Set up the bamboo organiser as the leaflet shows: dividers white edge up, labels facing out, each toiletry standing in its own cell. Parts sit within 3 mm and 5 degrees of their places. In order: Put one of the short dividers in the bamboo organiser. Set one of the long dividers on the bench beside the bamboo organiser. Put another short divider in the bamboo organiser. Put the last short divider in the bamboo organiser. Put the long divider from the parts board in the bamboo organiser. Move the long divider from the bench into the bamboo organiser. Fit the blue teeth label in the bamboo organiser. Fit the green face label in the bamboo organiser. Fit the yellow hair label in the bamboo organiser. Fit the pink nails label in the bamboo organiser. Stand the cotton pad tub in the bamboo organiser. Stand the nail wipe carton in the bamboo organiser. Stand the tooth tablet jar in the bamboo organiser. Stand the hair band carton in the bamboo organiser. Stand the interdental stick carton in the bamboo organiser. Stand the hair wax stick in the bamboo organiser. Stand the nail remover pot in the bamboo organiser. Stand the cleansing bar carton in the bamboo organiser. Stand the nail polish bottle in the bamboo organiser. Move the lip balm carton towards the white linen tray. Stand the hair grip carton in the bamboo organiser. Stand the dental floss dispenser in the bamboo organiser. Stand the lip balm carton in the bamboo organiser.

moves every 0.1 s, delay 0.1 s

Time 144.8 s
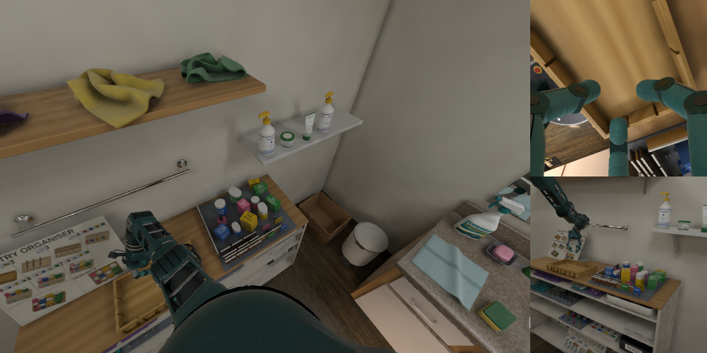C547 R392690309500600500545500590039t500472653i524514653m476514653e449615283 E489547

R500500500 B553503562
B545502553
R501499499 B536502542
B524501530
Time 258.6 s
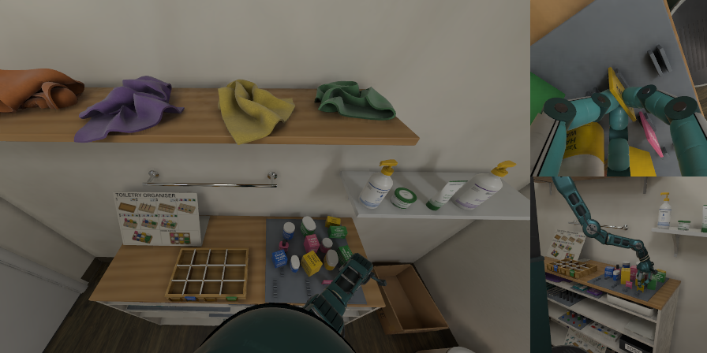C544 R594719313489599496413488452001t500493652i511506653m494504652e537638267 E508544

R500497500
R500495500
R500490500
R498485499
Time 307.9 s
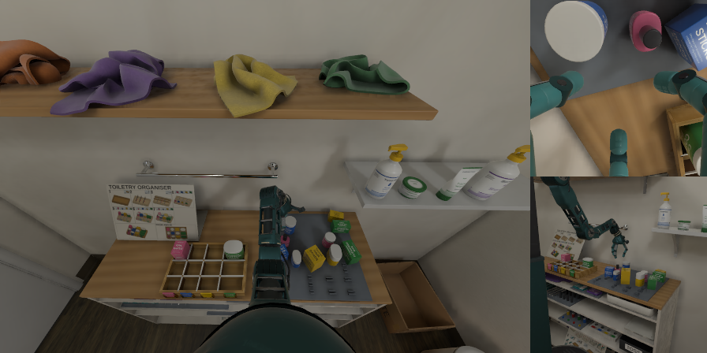C544 R522682368497600499423497436073t500455653i539522653m462522653e507632292 E508544

R527510512500510497500
R510513505501504498500
R501509501
hold
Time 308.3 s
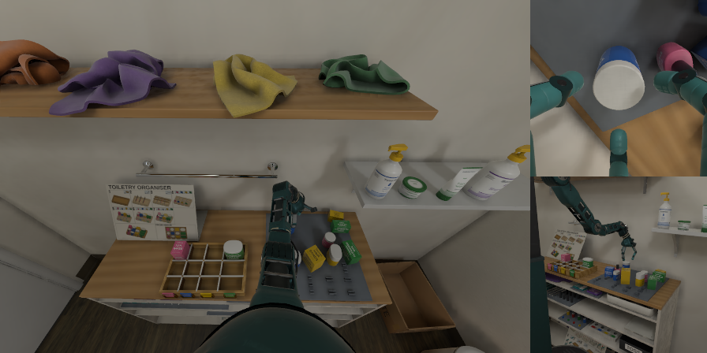C544 R535686373500600500414500450073t500455653i539522653m462522653e512625299 E508544

hold
hold
hold
R499508500
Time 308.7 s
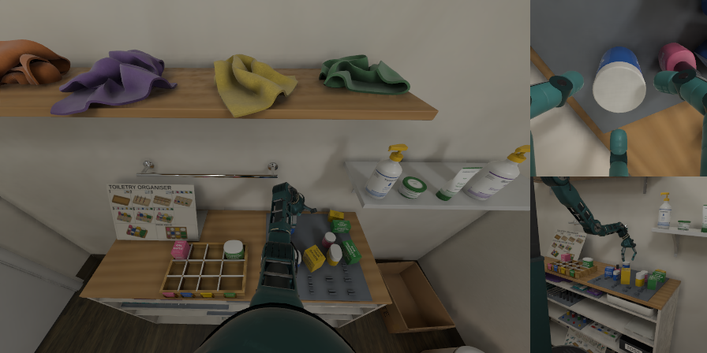C544 R536687373500600500414500450073t500455653i539522653m462522653e512626299 E508544

R499516499
R499519499
R499518500500500500500
R500511501
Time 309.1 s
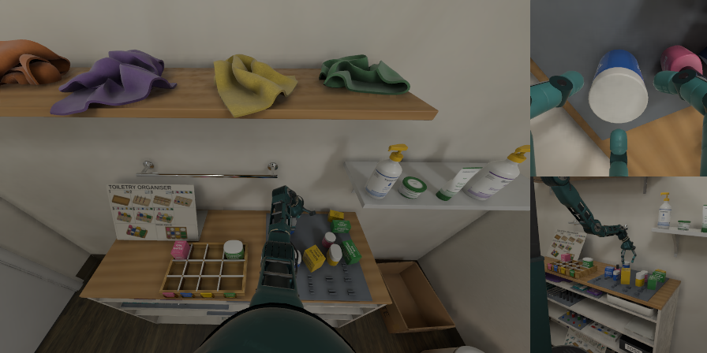C544 R535693373500600500414500450073t500455653i539522653m462522653e512625299 E508544

hold
hold
hold
Rt500504500i497499500m503499500
Rt500509500i493496500m507496500
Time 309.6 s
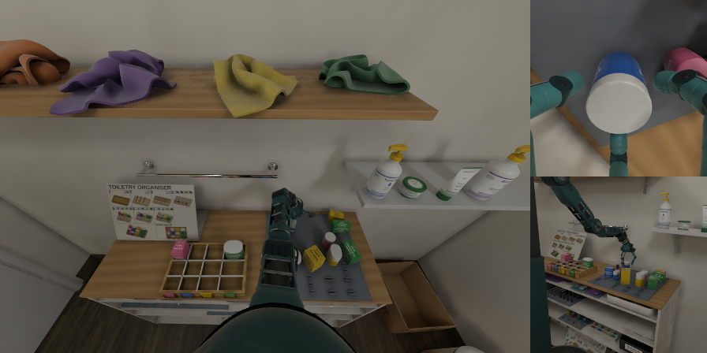C544 R535695373500600500414500450073t500455653i539522653m462522653e512624300 E508544

Rt500513500i489494500m511494500
Rt500505500i496498500m504498500
Rt500506498i494496498m507496498
Rt500509497i489493496m512493496
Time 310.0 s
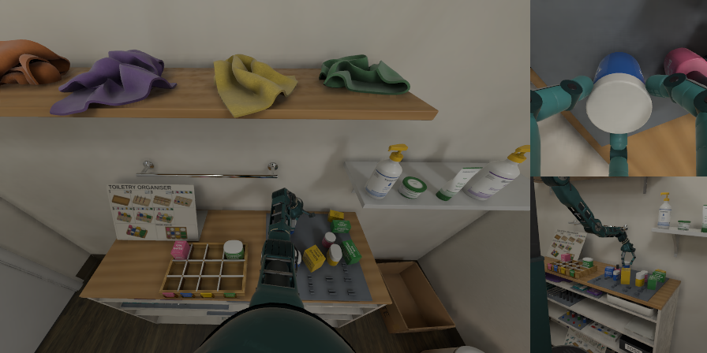C544 R535695373500600500414500450056t500465653i532518653m468518653e512624300 E508544

Rt500514495i483490494m518490493
Rm517490494
R500499500
R500496500
R499491499
R497483498500499500500
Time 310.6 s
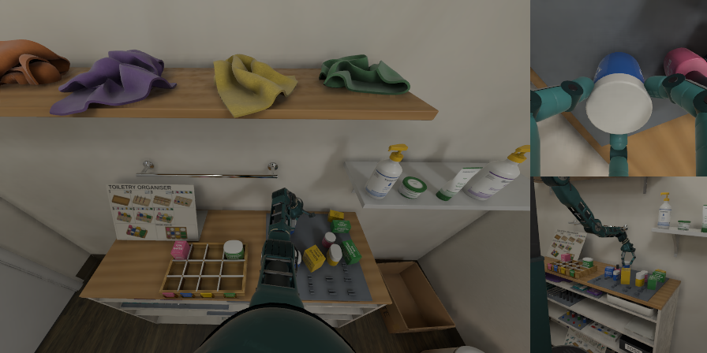C544 R535695373500600500414500450053t500466652i530518652m470517652e512625300 E508544

R492476497500497500500
R480473493500492500500
R467473489501487500500
R455475485501484500500
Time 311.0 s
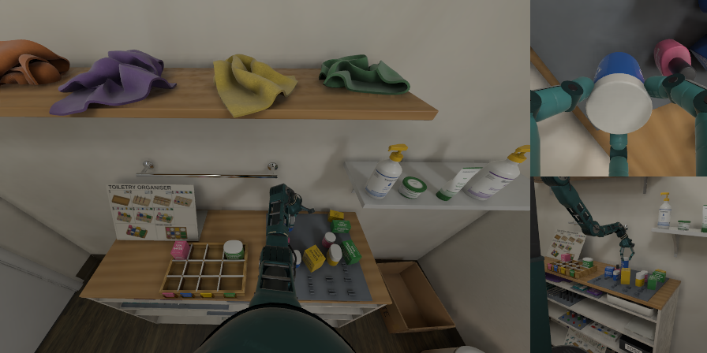C544 R531686372500600500417500445053t500466652i530518652m470517652e510629296 E508544

R446476484500481500500
R443479484500479500500
R442481484499479500500
R442483484499479500500
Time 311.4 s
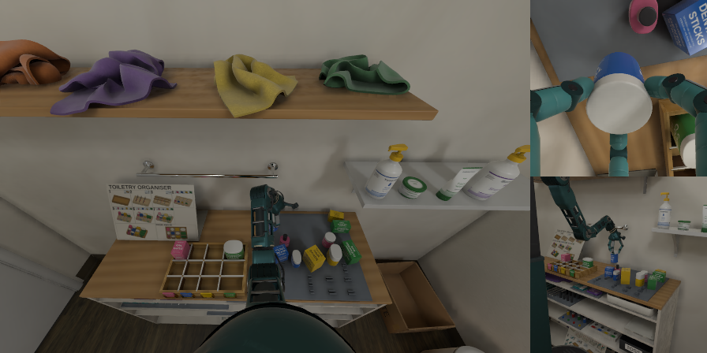C544 R509675365500600502435502424053t500466652i530518652m470517652e502635287 E508544

R441485484499479501500
R440487483499479501500
R440489483499479500500
R440492483499478500500
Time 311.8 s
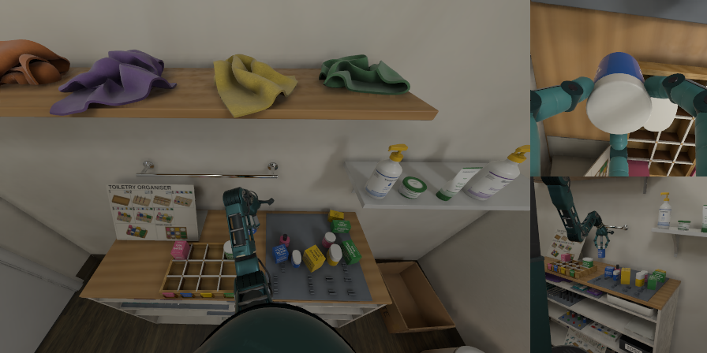C544 R483668358500600501462501407053t500466652i530518652m470517652e493637282 E508544

R440496482499478500500
R441501482499479501500
R441506481499479501500
R442511481500479501500
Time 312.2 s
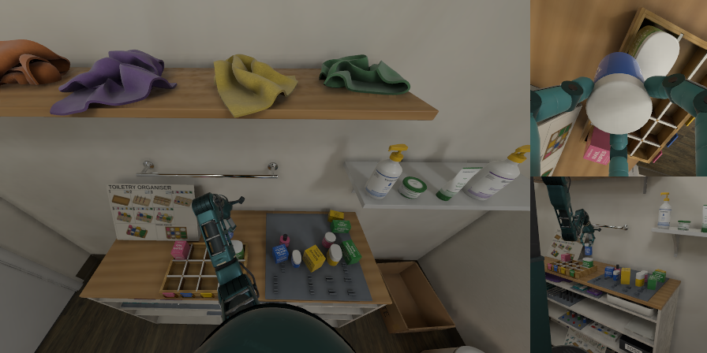C544 R460667351501600501490501400053t500466652i530518652m470517652e484637279 E508544

R444516481500479501500
R448522482500481501500
R456525485500484501500
R473524491500490501500
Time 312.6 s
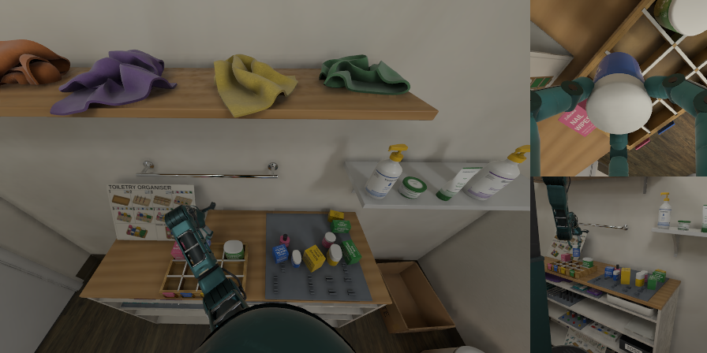C544 R432674342501600500525500403053t500466652i530518652m470517652e476636276 E508544

R490519497
R499511500
hold
hold
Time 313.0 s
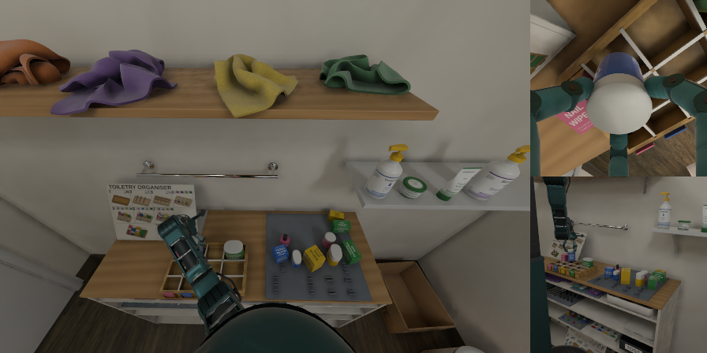C544 R425682339500600500534500406053t500466652i530518652m470517652e475636274 E508544

hold
hold
R500504500t500511497i486492495m514491495
R500510500t500509497i488493496m513492495
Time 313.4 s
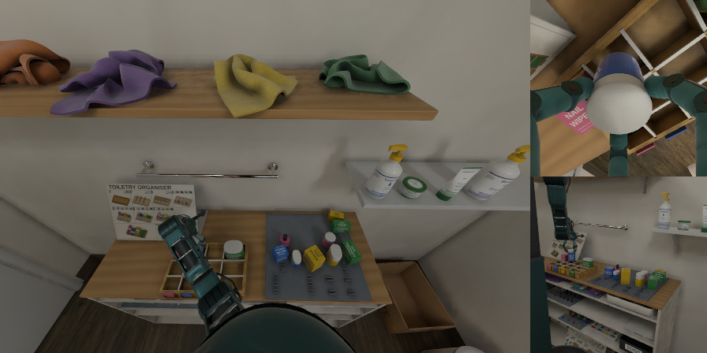C544 R425682339500600500534500406053t500466652i530518652m470517652e475636274 E508544

R500519500i489493496m512492496
R500525500t500508498i490494497m511493497
R500522500m510493497
R500516500t500508498m510493497
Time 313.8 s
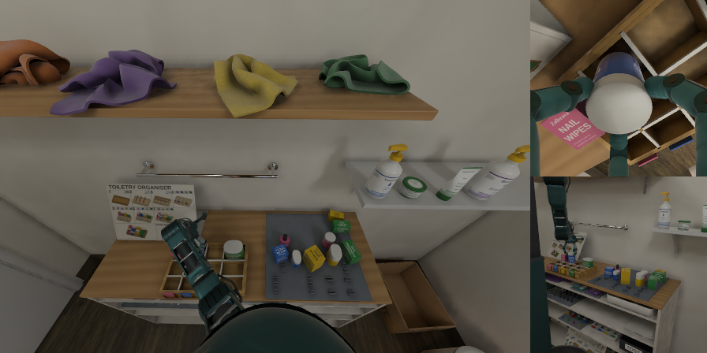C544 R425690339500600500534500406053t500466652i530518652m470518652e475636274 E508544

R500509500500499500500i491495497m510493497
R500504500t500507498m510493497
Rm509493497
Rm509493497
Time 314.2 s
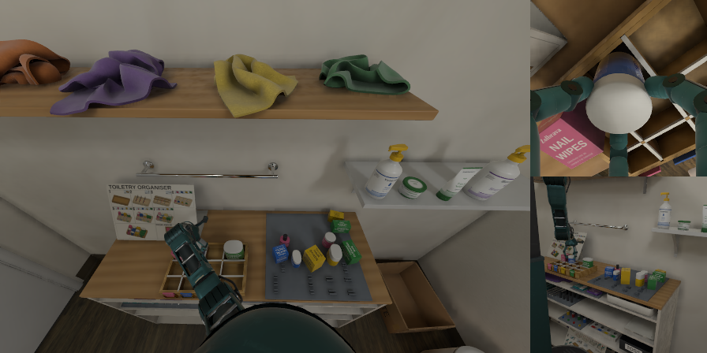C544 R425695339500600500534500406054t500466652i531518652m470518652e475636274 E508544

Rm509493497
Rm509493497
Rt500495500i504502500m496502500
hold
Rt500495500i504503500
Rt500494500i505503500m496502500
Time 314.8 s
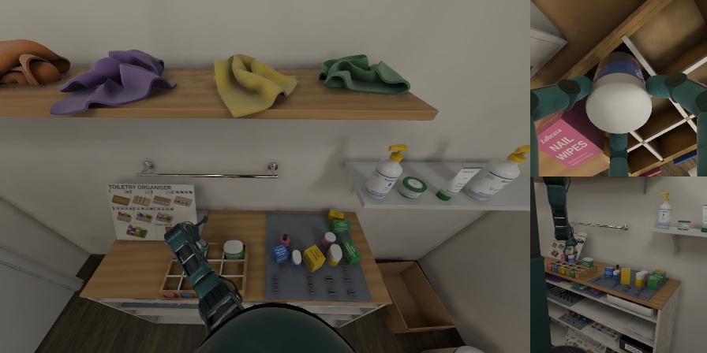C544 R425695340500600500534500406059t500462652i533519652m467519652e475636274 E508544

Rt500496500i505503500m497502500
Rt500498500
R501501500
hold
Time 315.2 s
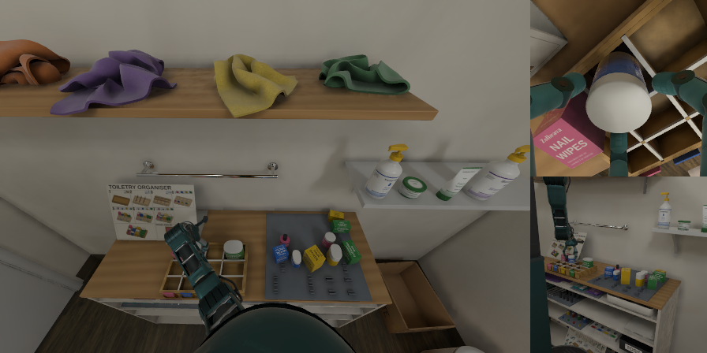C544 R425695340500600500534500406069t500457652i538522652m464521652e475636274 E508544

hold
hold
R500496500t500494500i504502500m494503500
R500491500t500492500i505503500m493504500
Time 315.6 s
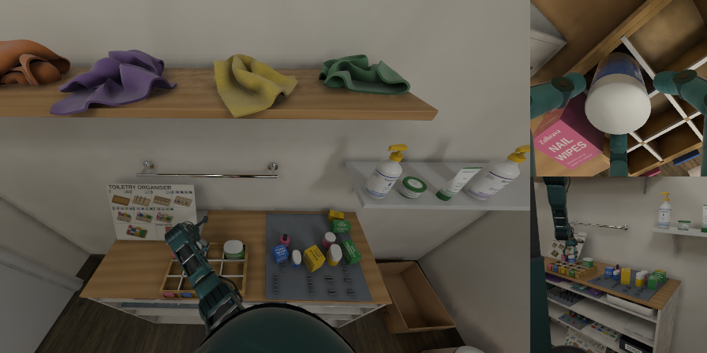C544 R425695340500600500534500406070t500457652i539522652m463521652e475636274 E508544

R500485500
R502481500500502500500
R510481499501505500500
R519485499501508500500
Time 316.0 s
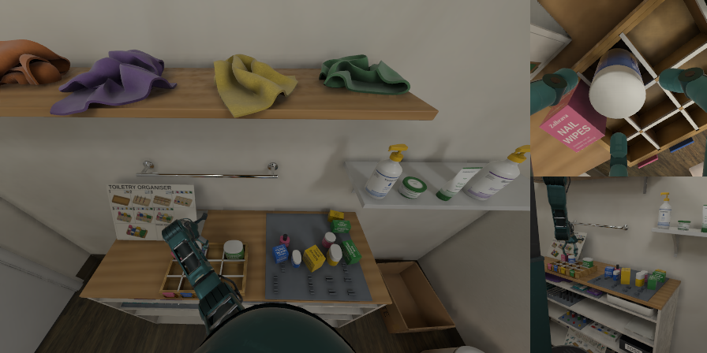C544 R426688340500600500532500405083t500450652i543525652m457525652e475636274 E508544

R527489499501511501500
R533491499501514501500
R538493498502516501500
R543494499502519501500
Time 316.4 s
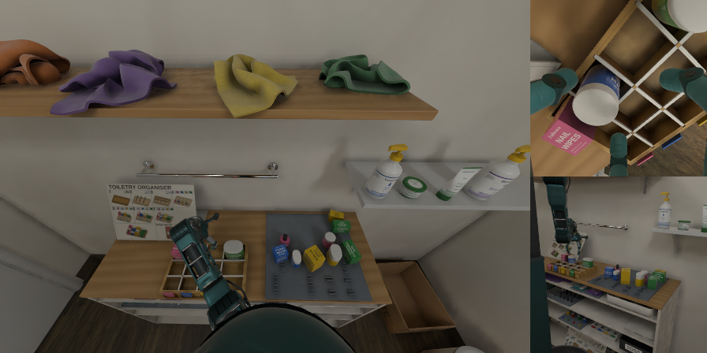C544 R436684339499600502518502402084t500450652i543525652m457525652e481640270 E508544

R549495498502521502500
R554496498502523502500
R558496498502525503500
R560496498502526503500
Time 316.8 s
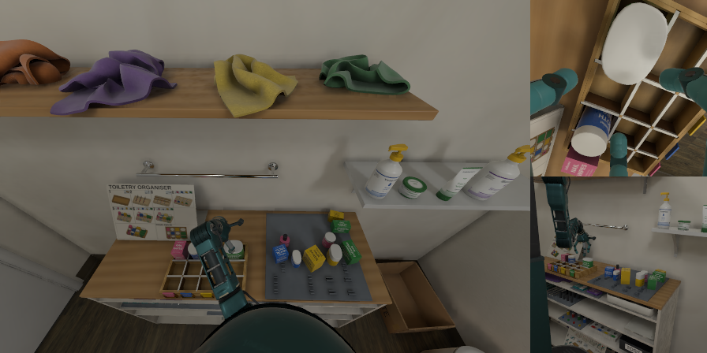C544 R460681338496600507481506402084t500450652i543525652m457525652e490644264 E508544

R563497498502527503500
R563498498501527504500
R563498498501527504500
R563498498501527504500
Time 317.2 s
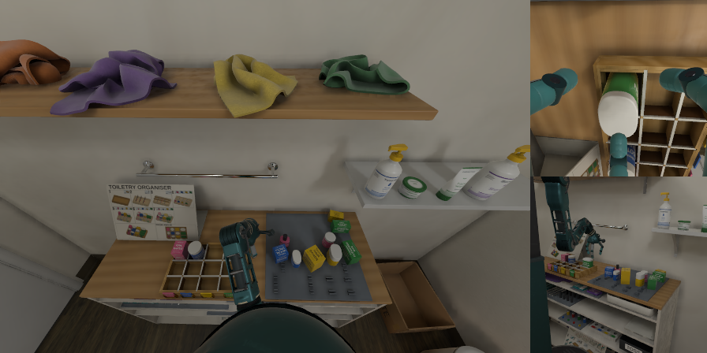C544 R488680337493599512443506418084t500450652i543525652m457525652e499647258 E508544

R563498498501527505500
R563499498501527505500
R563499499501527505500
R563500499501527505500
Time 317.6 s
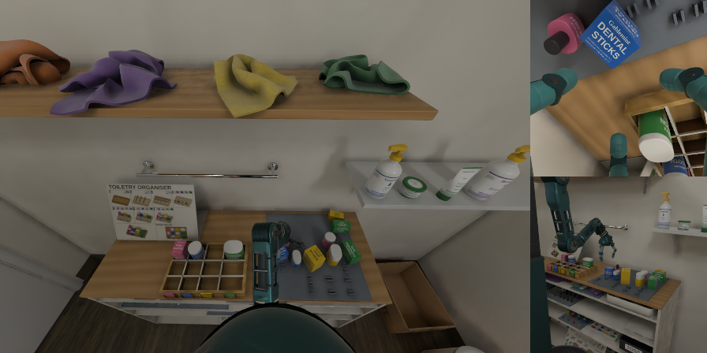C544 R515679336490598517415501448084t500450652i543525652m457525652e505648256 E508544

R563501499501527506500
R563502499500526507500
R561503499500525506500
R554506499500522505500
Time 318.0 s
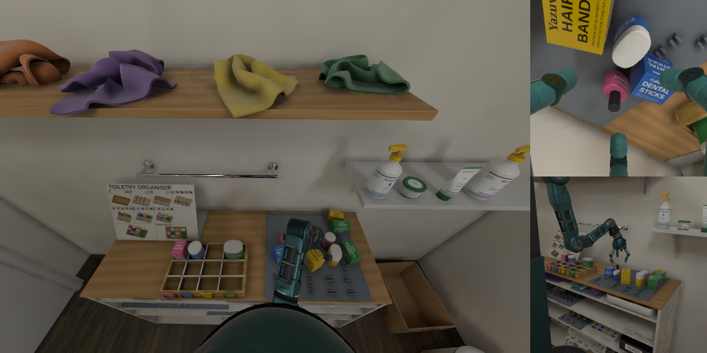C544 R543679336488597522402491485084t500450652i543525652m457525652e511646261 E508544

R534512499500514503500
R514514500500506501500
R503509500
R499503500
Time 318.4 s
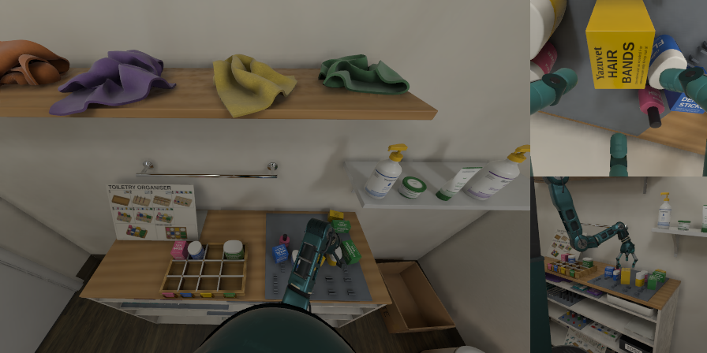C544 R555684335487596525401486503084t500450652i543525652m457525652e517645265 E508544

hold
hold
hold
R500508500
